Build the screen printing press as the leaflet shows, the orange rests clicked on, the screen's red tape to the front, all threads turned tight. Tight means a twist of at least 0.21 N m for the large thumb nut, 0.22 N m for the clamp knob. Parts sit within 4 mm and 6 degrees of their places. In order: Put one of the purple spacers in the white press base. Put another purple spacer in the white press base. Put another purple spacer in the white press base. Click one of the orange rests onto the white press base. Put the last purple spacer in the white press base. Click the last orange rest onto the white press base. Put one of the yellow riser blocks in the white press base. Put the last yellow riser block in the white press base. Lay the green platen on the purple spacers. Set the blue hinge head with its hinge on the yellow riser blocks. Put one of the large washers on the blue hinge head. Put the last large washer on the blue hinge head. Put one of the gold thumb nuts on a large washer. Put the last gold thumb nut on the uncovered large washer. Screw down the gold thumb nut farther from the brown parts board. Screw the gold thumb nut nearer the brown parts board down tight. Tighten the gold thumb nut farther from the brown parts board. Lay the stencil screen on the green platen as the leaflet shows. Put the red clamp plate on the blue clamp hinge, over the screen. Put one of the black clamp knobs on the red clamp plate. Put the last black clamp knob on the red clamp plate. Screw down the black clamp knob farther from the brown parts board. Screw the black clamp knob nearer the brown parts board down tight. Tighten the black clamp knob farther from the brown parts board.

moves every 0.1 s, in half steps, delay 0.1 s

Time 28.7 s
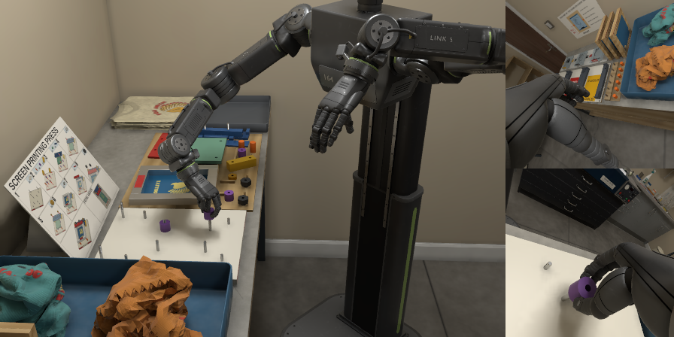C529 R467719585500600500583500444022t513520604i520554606m505554605r491536547l482535543e475654660 L537618493500600500576500565081t513510603i518411604m503410605r489410602l476412586e631584509

Ri498493498
R502500501m500493498
R502508501
R504516500502502501500
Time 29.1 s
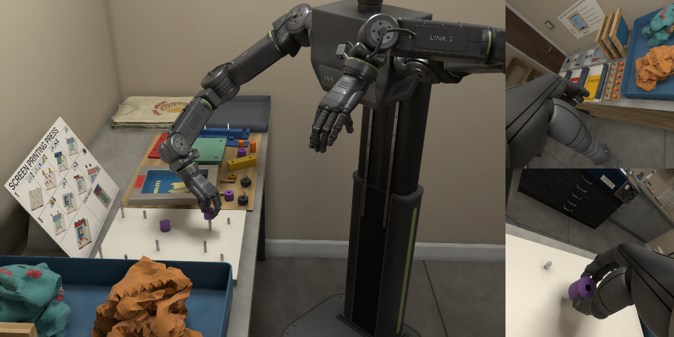C529 R467719585500600500583500444022t514520604i520555605m505554605r492536547l482535543e475654660 L537618493500600500576500565081t513510603i518411604m503410605r489410602l476412586e630584509

R503526502
R503532502
R502534501
R502534501
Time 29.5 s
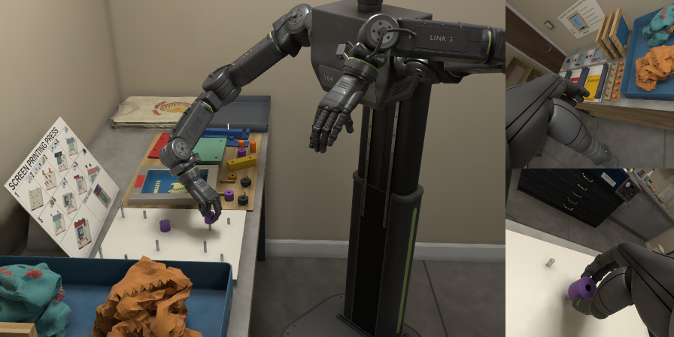C529 R467723585500600501582500443022t514520604i520555605m505555605r492536547l482535543e476655659 L537618493500600500576500565081t513510603i518411604m503410605r489410602l476412586e630584509

R502532501499500502500t500514496m500493497
R501530503
R501520503
hold
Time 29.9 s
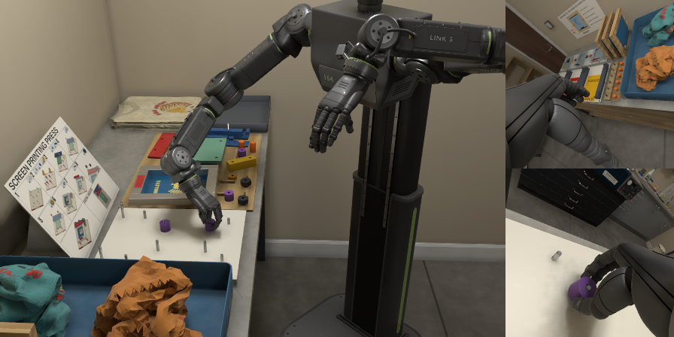C529 R467730585500600500582500443022t513520604i520555605m505554605r492536547l482535543e479658656 L537618493500600500576500565081t513510603i518411604m503410605r489410602l476412586e630584509

hold
hold
Rt500508499i500496499m500497499
Rt501500500i500501500m500500501
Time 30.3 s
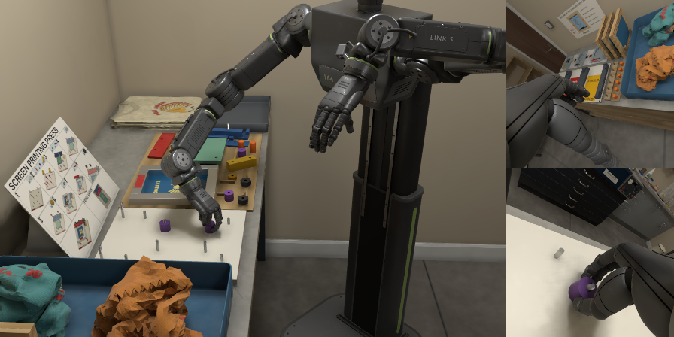C529 R467731585499600500582501443022t513519604i520555605m505554605r492536547l482535543e479658656 L537618493500600500576500565081t513510603i518411604m503410605r489410602l476412586e630584509

R501498503t500499500m500501500
R501496503t500499500i500502500m500502500
Rt500498500i500502500m500502499
R502492504500498500500t500498500i500503500m500503500
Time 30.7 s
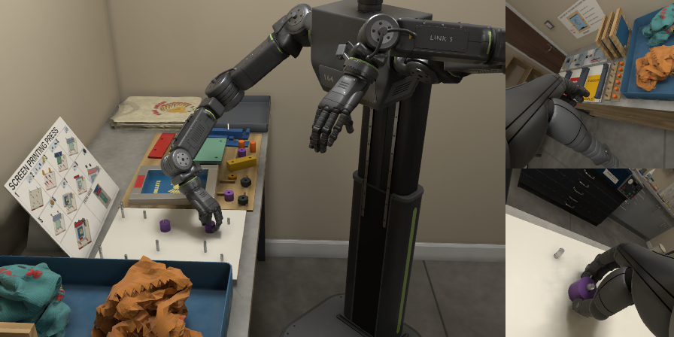C529 R467730585499600500582501443026t513517604i520557605m505556606r491536547l482535543e479658656 L537618493500600500576500565081t513510603i518411604m503410605r489410602l476412586e630584509

R505472518500492500500t500492500i500510500m500510500r500498502l500499502
R511452542500482500500t500494500r500498503l501498503e480474542
R520456584498460499500t500497500m500507500r500499506l500498504e469456563
R529474625498440499500r500499505e464438575
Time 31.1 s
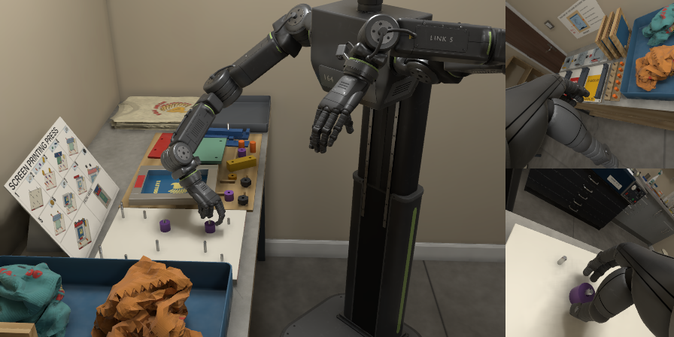C529 R469725591499600500588501452042t513511604i520567606m505566605r492534551l482533546e476654663 L537619493500600500576500565081t513510603i518411604m503410605r489410602l476412586e631584509

R535490653501428498500e466428576
R539496662501424498500r500500502l501500501e473428573
R539500655502428497500l501500501e483438565
R537502640502434497500r500500501l501500501e489446555
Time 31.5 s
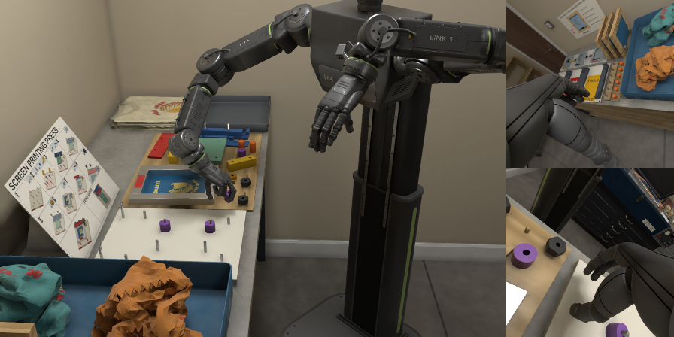C529 R475723617499600499600501494043t513512604i520567606m505567605r492534554l482533548e471642676 L537618493500600500576500565081t513510603i518411604m503410605r489410602l476412586e630584509

R527512607502450497500r500500501l500500502e496468533
R518522573502466497500
R510522540501482498500
hold
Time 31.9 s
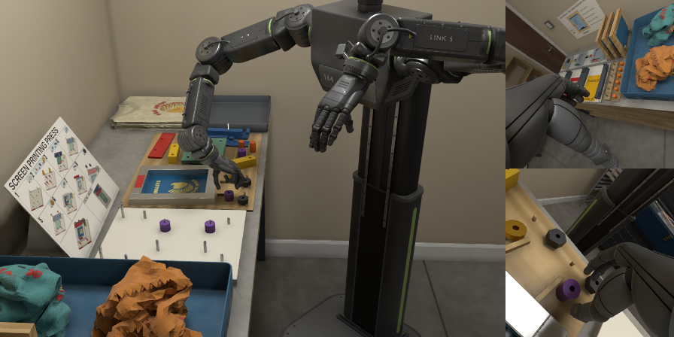C529 R479726631500600500599500517043t513512604i520567606m505567605r492534555l482533550e471638681 L537618493500600500576500565081t513510603i518411604m503410605r489410602l476412586e630584509

hold
hold
hold
R502516501500498500500t500503500i500499500m500499500
R502530501t500509499i500495499m500495499r500500499l500500499
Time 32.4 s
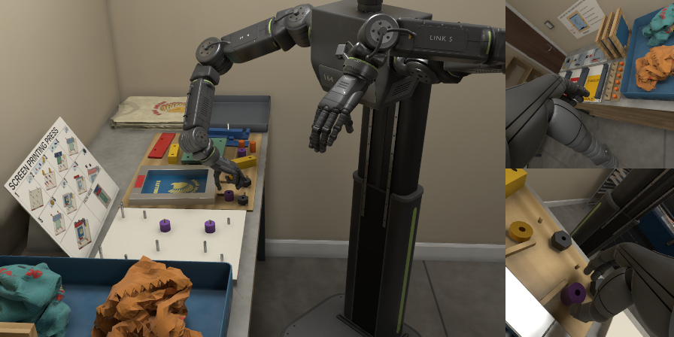C529 R479728632500600500598500519042t513512604i520567606m505567605r492534555l482533550e471639681 L537618493500600500576500565081t513510603i518411604m503410605r489410602l476412586e630584509

R502538501t500503500i500498500m500498500r500499500l501500500
R502532501t500510499i500494500m500494499r500500499l500500499
R502520501t499497500i500501500m500501500r500500501l500500501
hold
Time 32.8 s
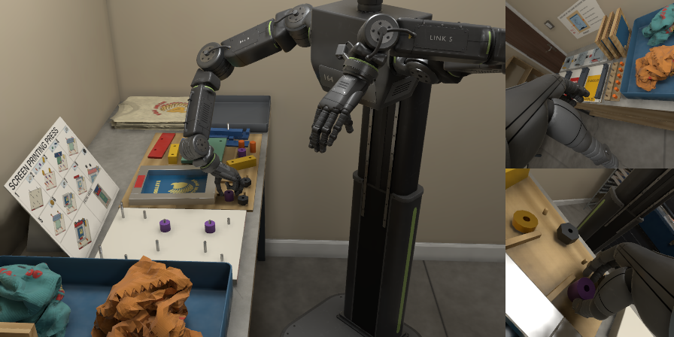C529 R479733632501600500598499519030t513520604i520562605m505562605r492534555l482533549e472642679 L537618493500600500576500565081t513510603i518411604m503410605r489410602l476412586e630584509

hold
hold
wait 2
R500498500t500505500i500496500m500496500
hold
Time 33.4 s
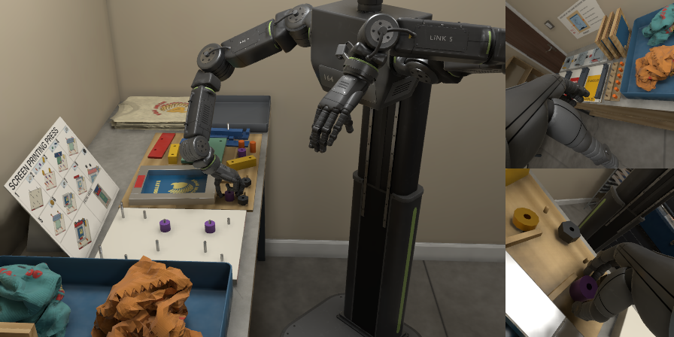C529 R479734632500600500598500519036t512515604i520564605m505564605r492534556l482533550e472642678 L537618493500600500576500565081t513510603i518411604m503410605r489410602l476412586e630584509

R500500500i500496500m500496500
R500500500t500503500i500496500m500496500
Rt500503500i500496500m500496500
Ri500496500m500496500
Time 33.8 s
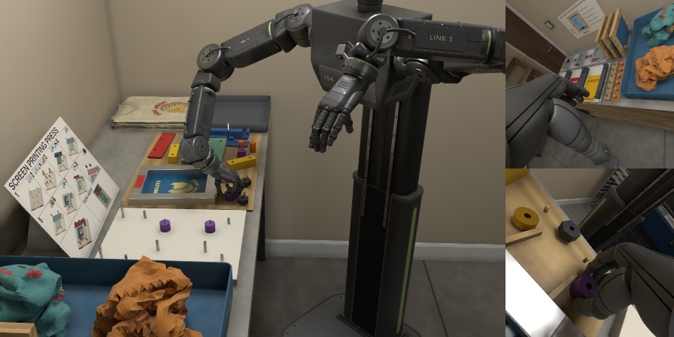C529 R479734632500600500598500519026t512520604i520559605m505559605r492534556l482533550e472642678 L537618493500600500576500565081t513510603i518411604m503410605r489410602l476412586e630584509

Rt500498500i500496500m500496500
Rt501503500i500499500m500499500r500500499
R502482501t501512498i499497499m500497499r500500498l500500498
R501452498t502521494i499494498m500494497r500500497l501500498
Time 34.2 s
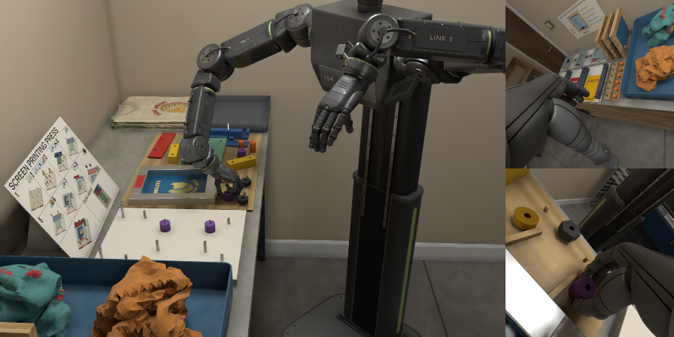C529 R479734632500600500598500519025t513519604i520557605m505557605r492534556l482533550e472642678 L537618493500600500576500565081t513510603i518411604m503410605r489410602l476412586e630584509

R497426482502510501500t502520493i499491497m500492496
R493414455502524501500t501519494i499488497m500489496r500500498l501501498
R488426421500542500500r500500498
R482452394500558500500r500500498l500500498e488496464
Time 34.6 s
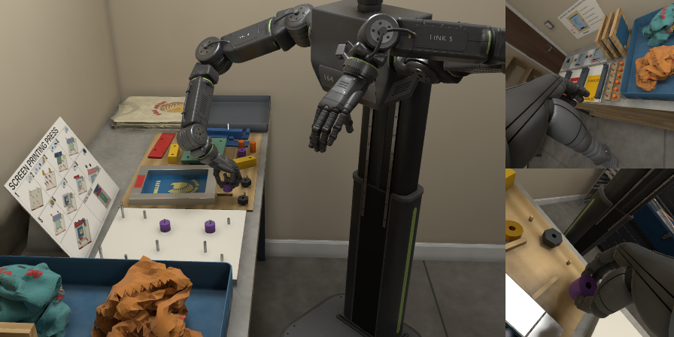C529 R478722627499600501599500511021t513523604i521557605m505556605r492534553l483533547e470638681 L537618493500600500576500565081t513510603i518411604m503410605r489410602l476412586e630584509

R477478372500570500500m499490497r500500498l500500498e489510443
R476492359499576502500e491518433
R474498355497578501500r500500498l500500498e496522429
R475498354497578501500
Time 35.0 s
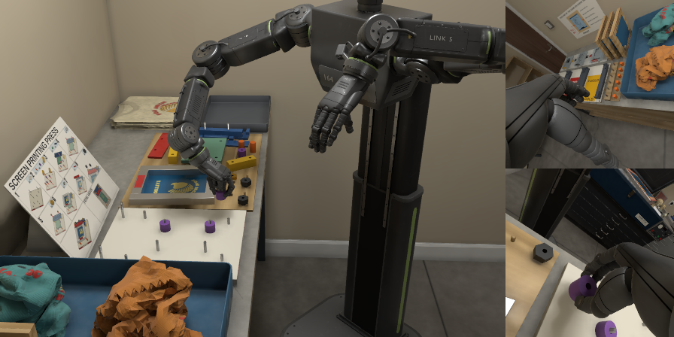C529 R473718602499600501594501465021t512523604i521557605m505556605r492534550l482533545e468639670 L537619493500600500576500565081t513510603i518411604m503410605r489410602l476412586e630584509

R474498355497578501500
R476498355499578502500t502519494r500501498l500501499
R477500362499574502500
R477500372496568502500
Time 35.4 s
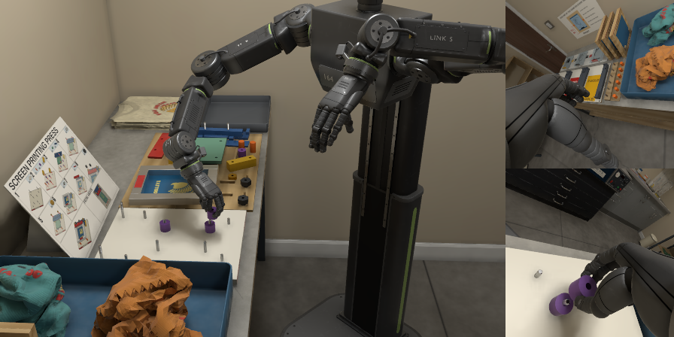C529 R468718577500600502568501427021t512523604i521557605m505556605r492534548l482534544e469643656 L537618493500600500576500565081t513510603i518411604m503410605r489410602l476412586e630584509

R481502396496556502500e508506432
R487510423496542502500e508504443
R492512452498528503500r499501499l500501499e509504460
hold
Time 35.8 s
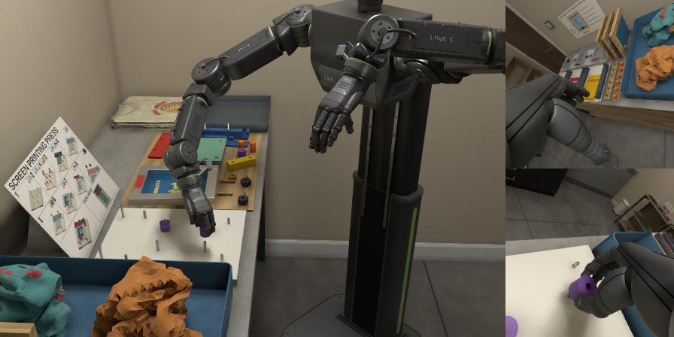C529 R466719563500600501547501412021t512523604i521557605m505556605r492534548l482534543e470644648 L537619493500600500576500565081t513510603i518411604m503410605r489410602l476412586e631584509

R499504494499506502500
hold
hold
hold
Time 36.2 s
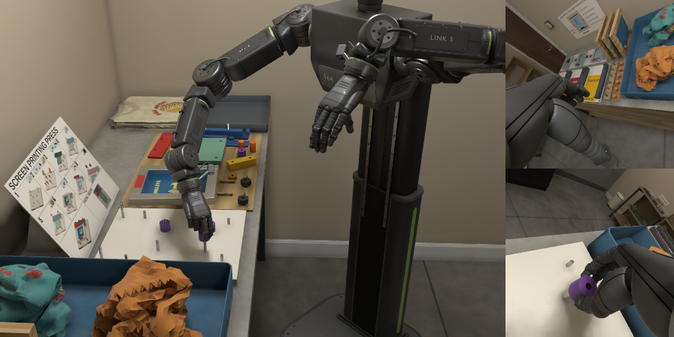C529 R465720561499600500543501410021t512523604i521557605m505556605r491535547l482535543e471644645 L537618493500600500576500565081t513510603i518411604m503410605r489410602l476412586e631584509

R502506501
R503514502498498499500
R502524504
R501530503
R501534503
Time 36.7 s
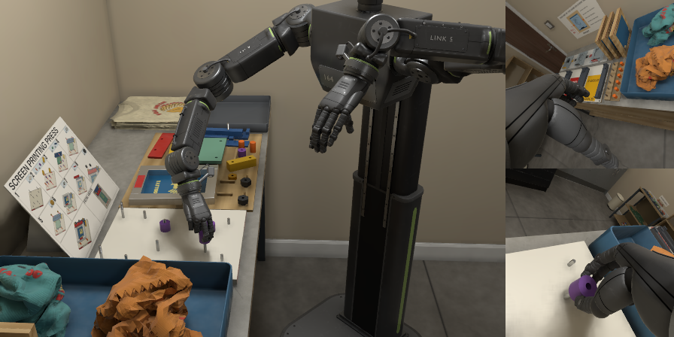C529 R465722560500600500544500410021t512523604i521557605m505556605r491535547l482535543e472646645 L537618493500600500576500565081t513510603i518411604m503410605r489410602l476412586e631584509

R502534501
R501534503
R501530503
R501520503
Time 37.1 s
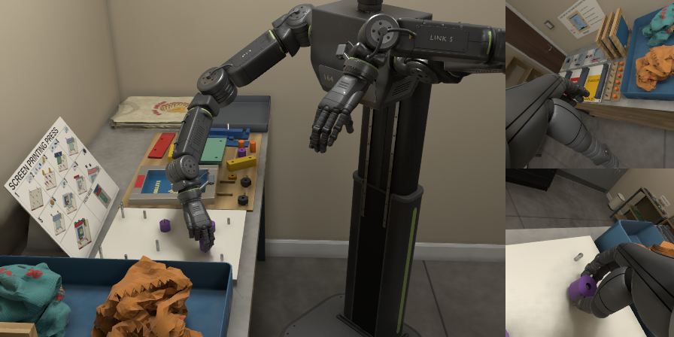C529 R465729560500600500544500410021t513522604i521557605m505556605r491535547l482535543e475650642 L537618493500600500576500565081t513510603i518411604m503410605r489410602l476412586e631584509

hold
R502502501
hold
hold
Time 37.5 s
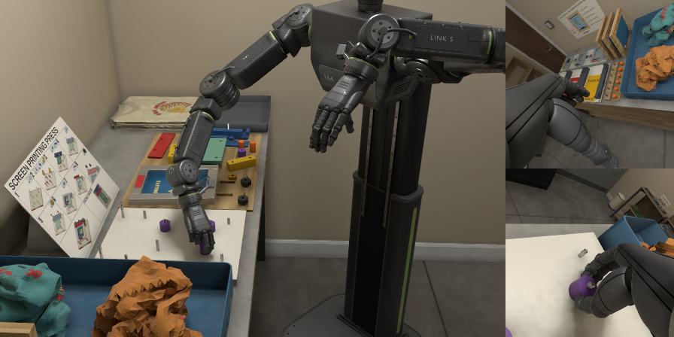C529 R465731560500600500544500410021t513522604i520557605m505556605r491535547l482535543e476651641 L537618493500600500576500565081t513510603i518411604m503410605r489410602l476412586e631584509

R501498503t501515496i498492498m500493497r500501500
R501496503t500505499i499497499m500498499
Rt500499500i500501500m500501500r500499500
R501496503t500499500i501501500m500501500r500499500
R501494503t500499500i500502500m500502500
R501488503t500498500i500502500m500502500
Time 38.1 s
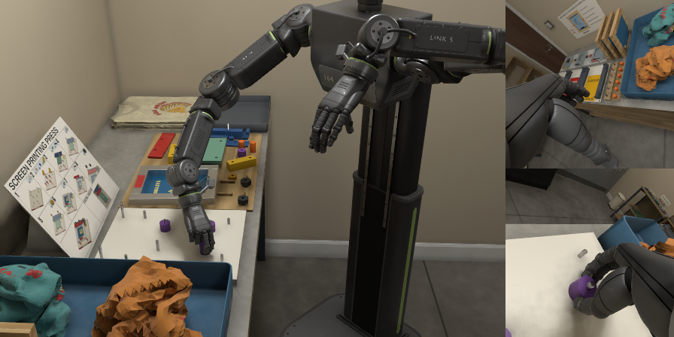C529 R465730561500600500544500410025t512520604i520558605m505557605r491535547l482535542e476651641 L537619493500600500576500565081t513510603i518411604m503410605r489410602l476412586e631584509

R501464513500502500500t500495500i500505500m500506500r500500501l500500501
R504440531500506500500t500490500i500510500m500510500r500499503l501498502e463458550
R509442575500520500500i500508500r500501504l500499503
R517458618500534500500r500499505l501498505
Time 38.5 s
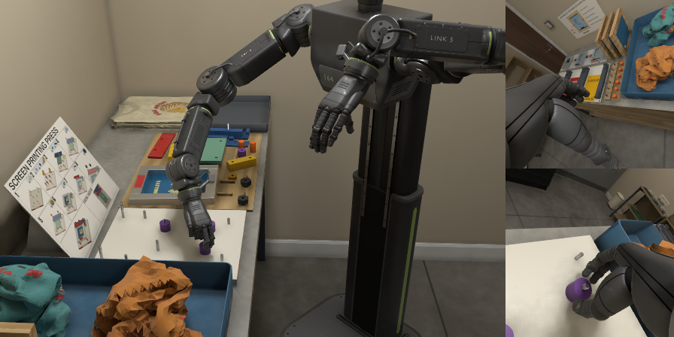C529 R465725562499600500543500410036t512515604i521564605m505564605r491534548l482535543e473648645 L537619493500600500576500565081t513510603i518411604m503410605r489410602l476412586e631584509

R523478650501544498500
R529488663499548497500m501501500r500500502l500500503
R531494664499548497500r500500502l500500501
R531498664499546497500l500500502
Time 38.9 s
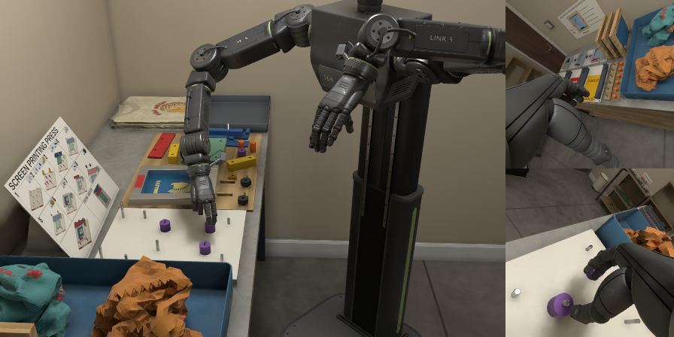C529 R468720588499600500517500401046t512510604i520568605m505569605r491534553l482533549e469637677 L537618493500600500576500565081t513510603i518411604m503410605r489410602l476412586e631584509

R528498660499546497500r500500502
R527500662501546498500
R525500663500546500500
R523500664502546501500
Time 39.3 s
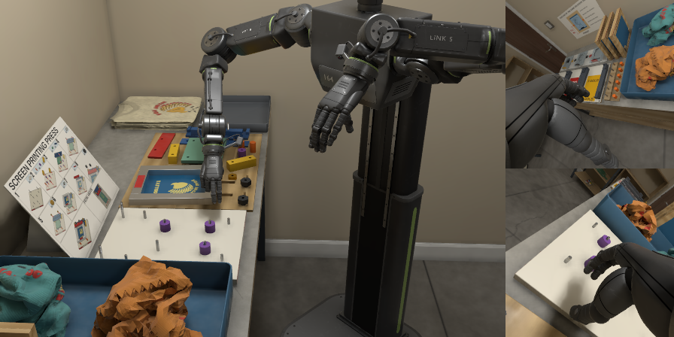C529 R473720612500600500493500400046t512510604i520568605m506569605r492534555l482533550e476633696 L537618493500600500576500565081t513510603i518411604m503410605r489410602l476412586e630584509

R525500665502546501500
R526500664503546499500
R527500662501546498500
R527498659500546500500
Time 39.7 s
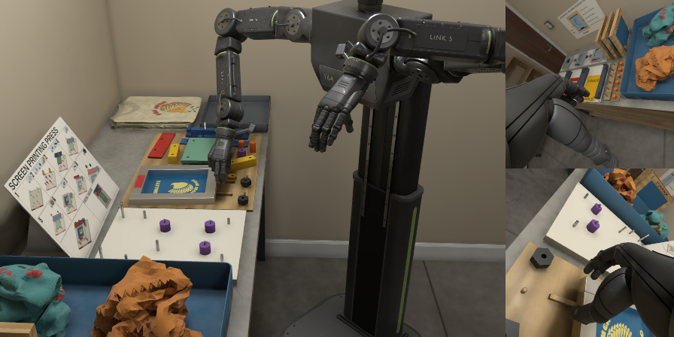C529 R477720644499600501462501408046t512510604i520568605m506569605r492534555l482533550e486617714 L537618494500600500576500565081t513510603i518411604m503410605r489410602l476412586e630584509

R528496658497546501500
R526496656497546501500
R527496659498546499500
R526498661498546499500
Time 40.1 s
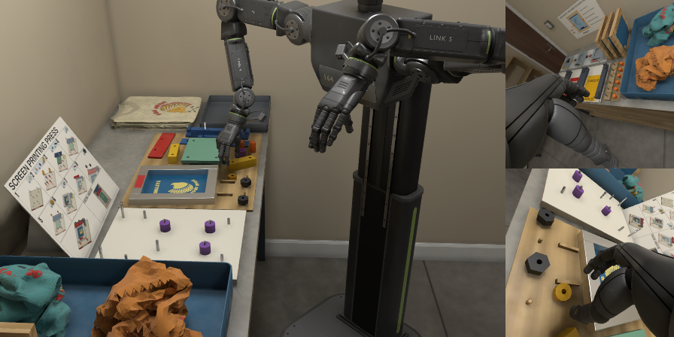C529 R481720672499600500438500422046t512510604i520568605m506569605r492534555l482533550e487606715 L537618493500600500576500565081t513510603i518411604m503410605r489410602l476412586e630584509

R526498661500546500500
R524498653500544500500
R517498618502534501500
R512500579502524501500
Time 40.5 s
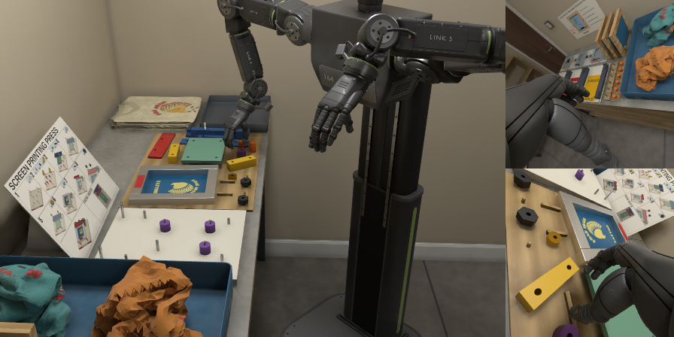C529 R486719698500600500419500441046t512510604i520568605m506569605r492534555l482533550e487604715 L537618494500600500576500565081t513510603i518411604m503410605r489410602l476412586e630584509

R509502549502514501500
R509500539503512499500
R506500535500510500500
R505498537500510500500e512500510 Le500500500
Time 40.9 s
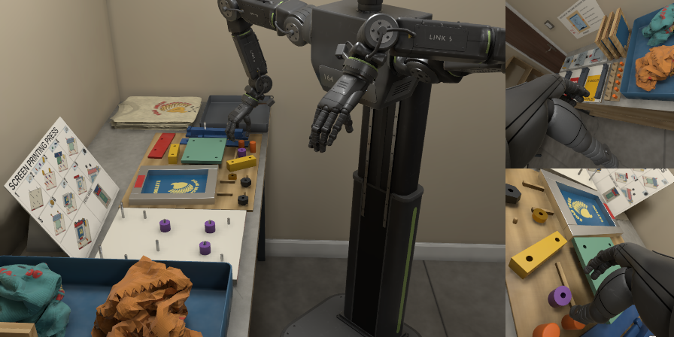C529 R487720708500600500414500449046t512510604i520568605m506569605r492534555l482533550e488605716 L537618493500600500576500565081t513510603i518411604m503410605r489410602l476412586e630584509

R505500537502510501500e527496522
R506506532502510501500e539498532
R507516526e542508534
R508524517500506500500e530520524
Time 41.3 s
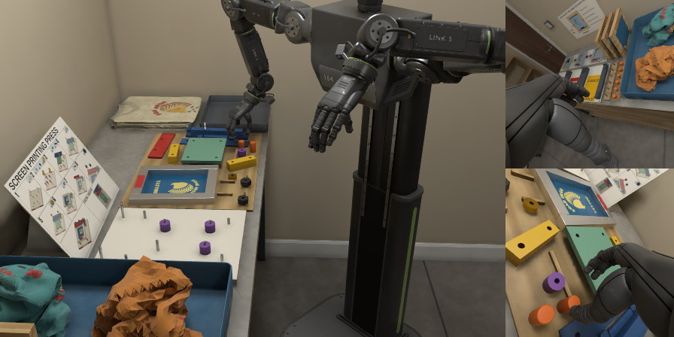C529 R487720714499600501411500454046t512510604i520568605m506569605r492534555l482533550e493605720 L537618493500600500576500565081t513510603i518411604m503410605r489410602l476412586e630584509

R507526512e516524512
R506518506501504498500
hold
hold
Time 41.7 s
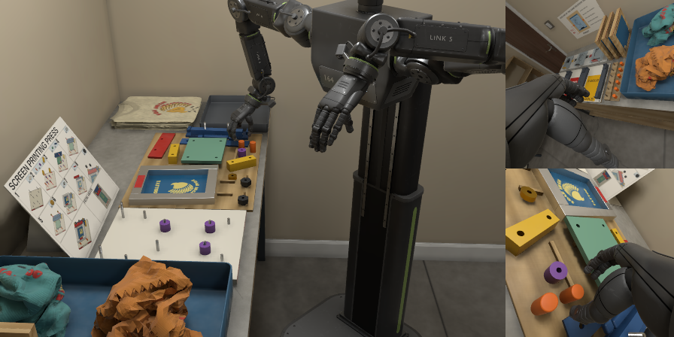C529 R488724716500600501410500456046t512510604i520568605m506569605r492534555l482533550e495609721 L537618494500600500576500565081t513510603i518411604m503410605r489410602l476412586e630585509

hold
R502498501t500501500i499499500m500499500
Rt500505500i499495500m500495500
hold
Rt500505500i500495500m500495500
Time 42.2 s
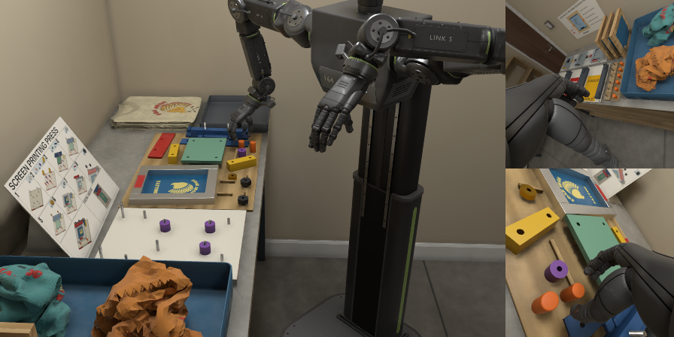C529 R488724716500600501410501457041t512512604i520566605m506566605r492534555l482533550e495608722 L537618493500600500576500565081t513510603i518411604m503410605r489410602l476412586e630585509

Rt500504500i500495500m500495500
Rt500504500i500495500m500495500
Rt500504500i500495500m500495500
Rt500504500i500495500m500495500
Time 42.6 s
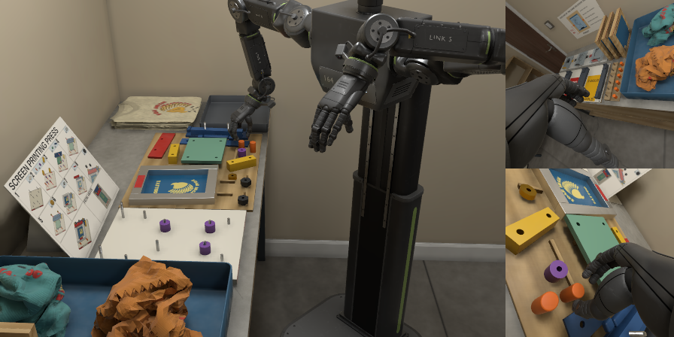C529 R488724716500600501410501457030t512517604i520559605m506560605r492534555l482533550e495608722 L537618493500600500576500565081t513510603i518411604m503410605r489410602l476412586e630585509

Rt500504500i500495500m500495500
Rt500504500i500495500m500495500
Rt500504500i500495500m500495500
R503500499t500505500i500495500m500495500
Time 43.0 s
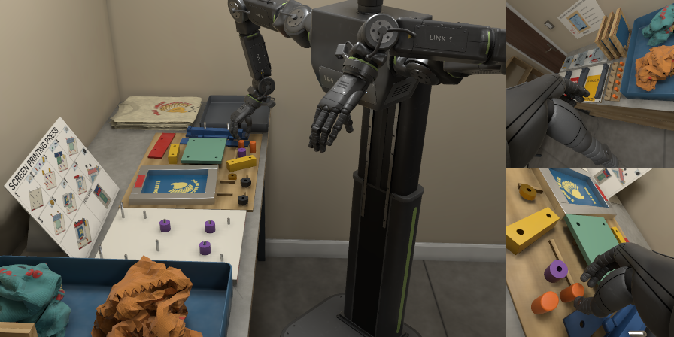C529 R488724716500600501410500457019t513522604i520553605m506554605r492534555l482533550e495608722 L537618493500600500576500565081t513510603i518411604m503410605r489410602l476412586e630585509

Rt500505500i500495500m500495500
Rt500505500i500494500m500495500
R503498499t500505500i500494500m500494500
Rt500505500i500494500m500494500
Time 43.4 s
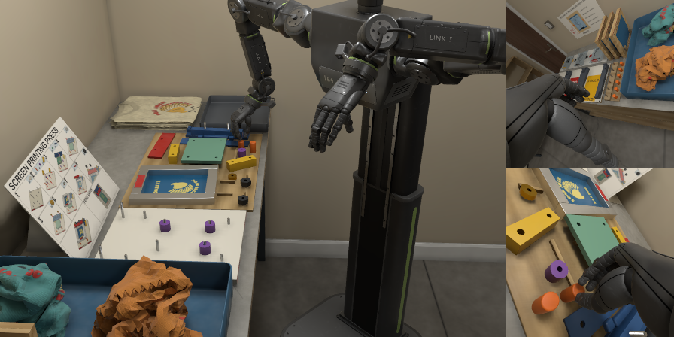C529 R488724716500600501410500457005t513528605i520546606m506546606r492534555l482533550e495608721 L537618493500600500576500565081t513510603i518411604m503410605r489410602l476412586e630585509

Rt500505500
Rt500505500
R502482501t500505500
R502450501t500502499i500498499m500498499e533444516
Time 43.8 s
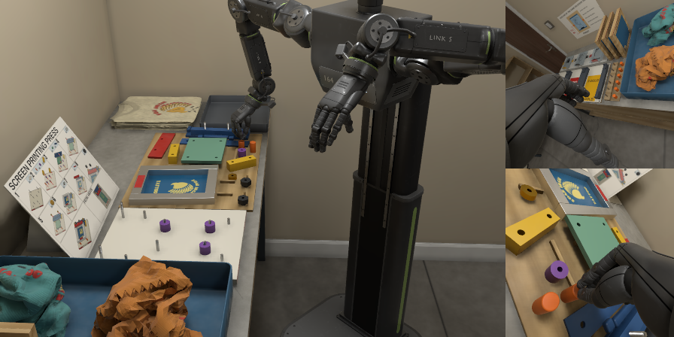C529 R488723716500600501410501457000t513533605i520542606m506542606r492534555l482533550e496608722 L537618493500600500576500565081t513510603i518411604m503410605r489410602l476412586e630585509

R504414500t501508497i499496498m499496498r500500499l501500499e542408515
R503388499r500500497l501500498e584384525
R503404499t500504499i499498500m500498499e603400528
R503444499m500498499r500500498l500500498e585442523
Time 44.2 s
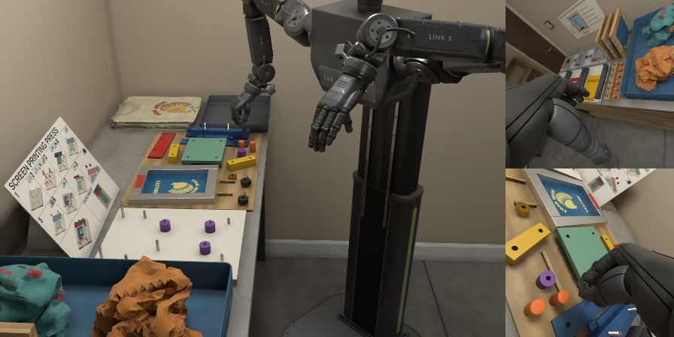C529 R488707716500600501410501457000t513535604i520542605m505541605r492534553l482533549e508590726 L537618494500600500576500565081t513510603i518411604m503410605r489410602l476412586e630584509

Rr500500498l500500498e540482511
Rr500501498
R500500500l500501499
hold
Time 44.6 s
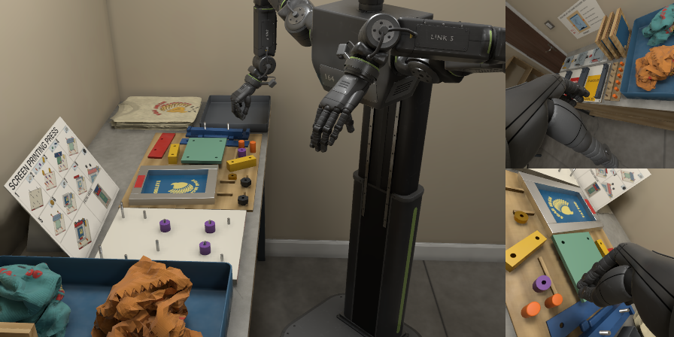C529 R489705716500600501410501457000t512534604i520541605m505541605r492535551l482533547e513588727 L537618494500600500576500565081t513510603i518411604m503410605r489410602l476412586e630584509

hold
R498498499501500503500
R486496496502498504500
R468494491505496508500e487500494
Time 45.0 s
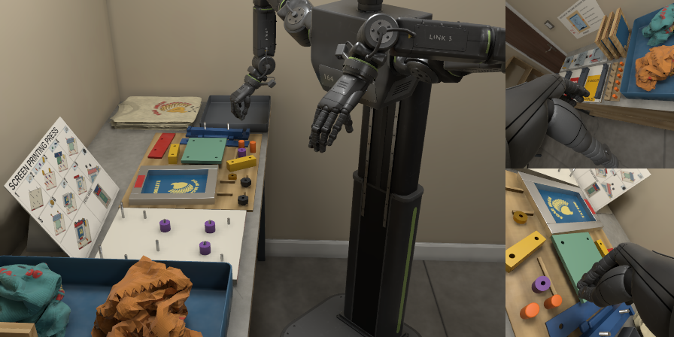C529 R488705715499600501410500456000t512534604i520541605m505541605r492535551l482534546e513588727 L537618493500600500576500565081t513510603i518411604m503410605r489410602l476412586e630584509

R448492486504494512500e478498490
R428490475505492518500e464504486
R411488465506490520500e460504484
R398486452507490523500e455508481
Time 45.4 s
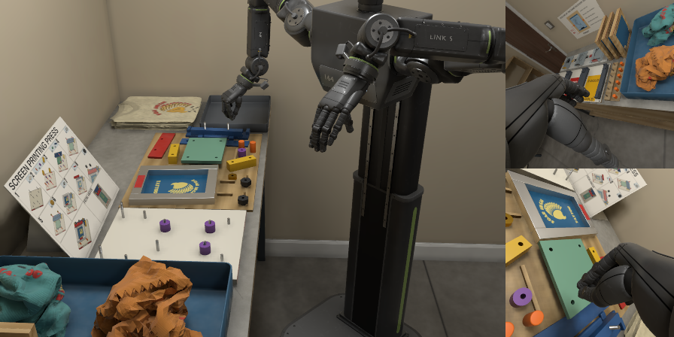C529 R476703712490599504412494452000t512534604i520541605m505541605r492535551l482534546e508588725 L537618494500600500576500565081t513510603i518411604m503410605r489410602l476412586e630584509

R388486438507488526500e450512478
R383484423506490528500e445516475
R383484409506490528500e442522472
R386486396504494527500e443532473
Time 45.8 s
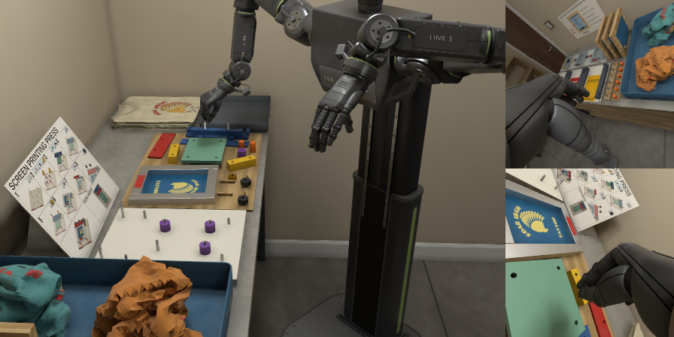C529 R455701700475597507418483446000t512534604i520541605m505541605r492535551l482534546e499590721 L537618493500600500576500565081t513510603i518411604m503410605r489410602l476412586e630584509

R392488386503496525500e443536471
R402488378502500523500e447542471
R415490377500504519500e452550472
R429490377499508513500e456552472
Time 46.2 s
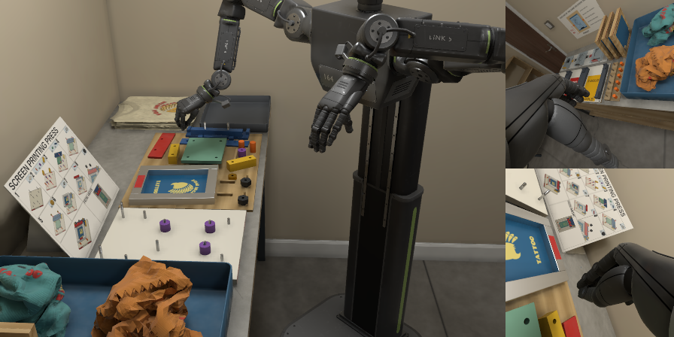C529 R438699682464593509421474445000t512534604i520541605m505541605r492535551l482534546e491595717 L537618493500600500576500565081t513510603i518411604m503410605r489410602l476412586e630584509

R444492384496512507500e466558479
R456492394494516501500e472560480
R469492407494518494500e480562487
R479492421493520488500e492562490
